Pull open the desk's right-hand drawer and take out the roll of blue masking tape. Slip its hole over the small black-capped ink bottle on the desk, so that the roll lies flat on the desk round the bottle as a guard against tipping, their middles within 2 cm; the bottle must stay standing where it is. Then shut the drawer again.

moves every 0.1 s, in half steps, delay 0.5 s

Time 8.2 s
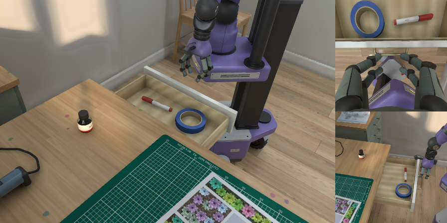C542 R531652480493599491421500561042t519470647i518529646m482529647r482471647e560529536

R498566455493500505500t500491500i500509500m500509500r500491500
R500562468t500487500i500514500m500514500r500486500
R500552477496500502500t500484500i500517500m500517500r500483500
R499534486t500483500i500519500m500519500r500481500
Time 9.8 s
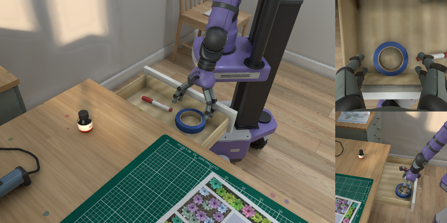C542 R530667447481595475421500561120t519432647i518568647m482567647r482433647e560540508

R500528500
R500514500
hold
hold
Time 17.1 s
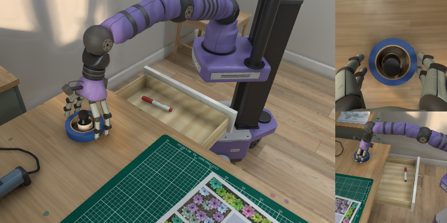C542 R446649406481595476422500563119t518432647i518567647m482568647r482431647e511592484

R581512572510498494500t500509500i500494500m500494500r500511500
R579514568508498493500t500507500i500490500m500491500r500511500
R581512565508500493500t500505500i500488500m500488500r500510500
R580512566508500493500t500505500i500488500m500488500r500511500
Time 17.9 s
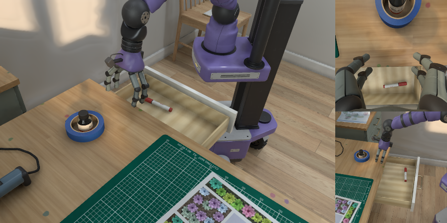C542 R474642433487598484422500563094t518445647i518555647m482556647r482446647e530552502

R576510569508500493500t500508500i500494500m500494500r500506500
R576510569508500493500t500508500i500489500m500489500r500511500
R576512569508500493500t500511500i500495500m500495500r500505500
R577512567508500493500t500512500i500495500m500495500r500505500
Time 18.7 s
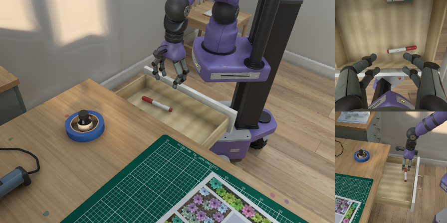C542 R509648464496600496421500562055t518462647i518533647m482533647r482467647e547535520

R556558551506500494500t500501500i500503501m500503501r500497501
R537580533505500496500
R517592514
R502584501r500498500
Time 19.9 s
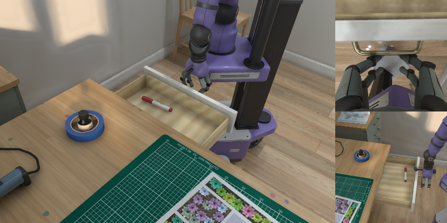C542 R535678487505600506421500561040t518472646i518528647m482528647r482472647e548538514

R443504423487498511500t501499501i500498500
R438504419484500512500
R437504418484500512500
R436504415484500512500
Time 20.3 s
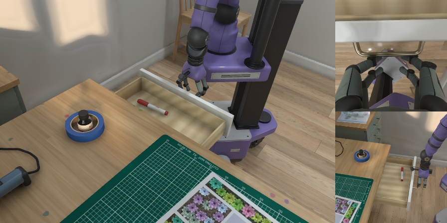C542 R530678480502600502421500562040t518473646i518529647m482528647r482472647e546540511

R438504416484498512500
R440502420487498511500t501499500
R445502427488500509500
R453502436488500509500
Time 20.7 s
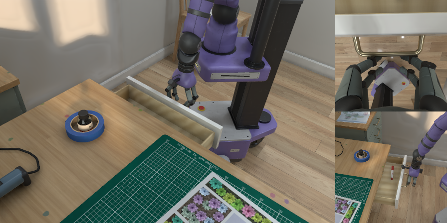C542 R518679465494599492421500562040t518472647i518529647m482528647r482472647e543544506

R461500448491498508500
R471500458493498505500i500497499
R478498469494500503500t500498500
R487498479
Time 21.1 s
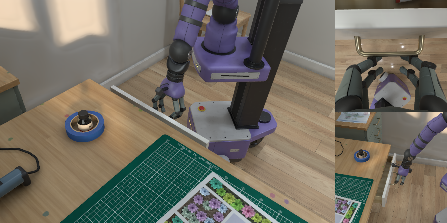C542 R505680448486597483421500561040t519473647i518529647m482528647r482472647e540549499

R489496482t500498500i500498500
R490496485
R494496487
R495496488
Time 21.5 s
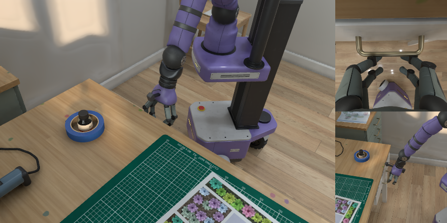C542 R498681439482596477421500561039t519472647i518528646m482528647r482472647e537554495

R495496488
R495496488
R495496488
hold
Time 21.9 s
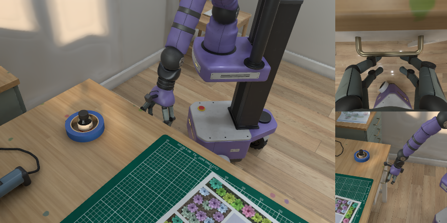C542 R496681437481595476421500562039t518472646i518527646m482528647r482472647e536555494

R495496488
R493496489
R492496486i500498501
hold
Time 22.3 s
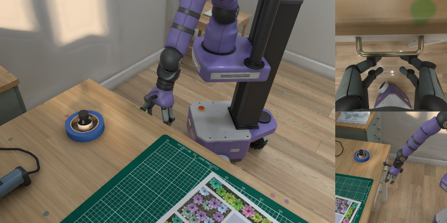C542 R496681436481595476421500562040t518472646i518528646m482528647r482472647e536555494

Rt501499501
R495496485
R494496487
R493496489i500496499
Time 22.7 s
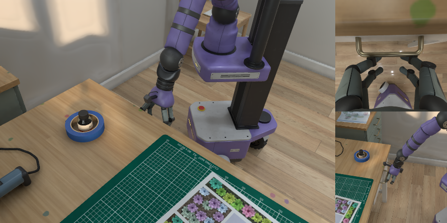C542 R496681436481595476421500562040t518472646i518528646m482528647r482472647e536555494

R503488502
R515478518t501496501m500501500r500499500
R524456530t501491500i500504499m500507500r500493500
R525438533t500499500i500502500m500501500r500499500
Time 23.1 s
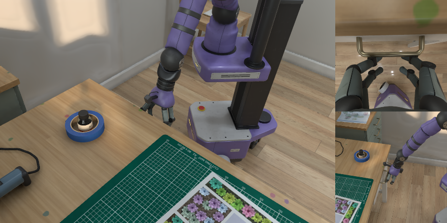C542 R496681436481595476421500562040t518473647i518530648m482528647r482472647e537556494

R522424526t499496499i500507500m500506500r500494500
R519420523t499501499i500504500m500502500r500498500
R519418520t500494499i500509500m500508500r500492500
R517418519t500499500i500503500m500502500r500498500
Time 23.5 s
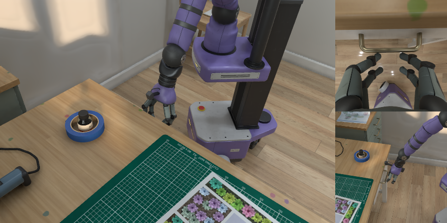C542 R498677439481595475421500562041t519470647i518527647m482528647r482472647e538553496

R515426518t500494500i500507500m500506500r500494500
R512442516t500491500i500510500m500510500r500490500
R508466509t500485500i500515500m500515500r500485500
Rt500483500i500518500m500518500r500482500
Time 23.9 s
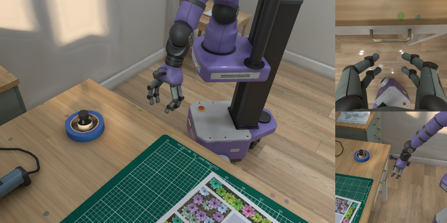C542 R503660445481595475421500561050t518466647i518533647m482533647r482467647e545542507

R498498499t500482500i500519500m500519500r500481500
R499500497t500487500
hold
hold
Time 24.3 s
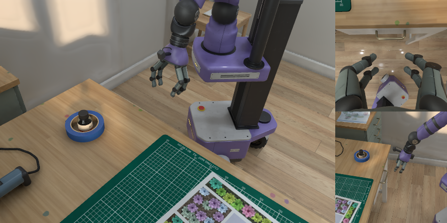C542 R505646448481595475421500561067t518458647i518541647m482541647r482459647e551535519

hold
hold
hold
hold
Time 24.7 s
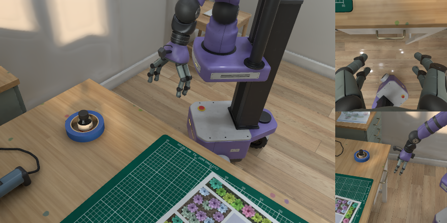C542 R506645448481595476421500561107t518438647i518561647m482561647r482439647e552535520

hold
R499500502
R498500503
hold
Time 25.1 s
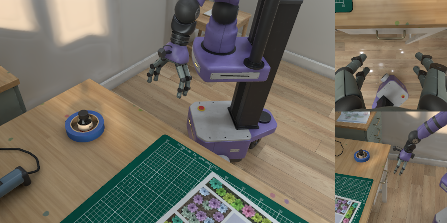C542 R505645448481595476421500561109t518437647i518562647m482562647r482438647e552535520

hold
hold
R500500500
hold
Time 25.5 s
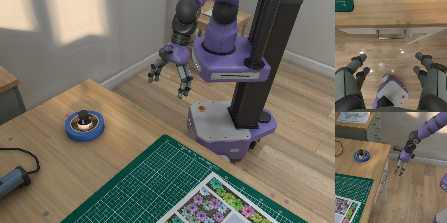C542 R506645448481595476421500561109t518437647i518563647m482562647r482438647e552535520

hold
hold
hold
hold
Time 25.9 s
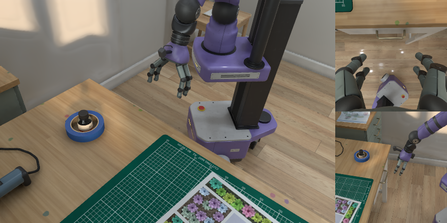C542 R506645449481595476421500561109t518437647i518563647m482562647r482438647e552535520

hold
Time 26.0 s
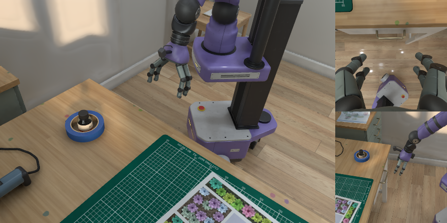C542 R506645449481595476421500561109t518437647i518563647m482562647r482438647e552535520

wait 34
R505498499
R500500500
hold
hold
hold
R499498502
hold
hold
hold
R503500499
hold
hold
R500500500
R501500498
hold
hold
hold
hold
hold
hold
hold
hold
hold
R502498501
R497500501
R497500501
R497500501
hold
hold
hold
hold
hold
hold
hold
R503500499
hold
R503498499
hold
hold
R500500500
hold
hold
R499500502
hold
hold
hold
R500498500
R497500501
R497500501
hold
hold
hold
hold
hold
hold
hold
hold
hold
hold
hold
hold
hold
hold
R503498499
hold
hold
R500500500
hold
hold
hold
hold
R502500501
R499500502
R497500501
hold
hold
R500498500
hold
hold
hold
hold
hold
hold
hold
hold
hold
hold
hold
hold
hold
R503500499
hold
R507498500
R503500499
R496500502
R495500501
done
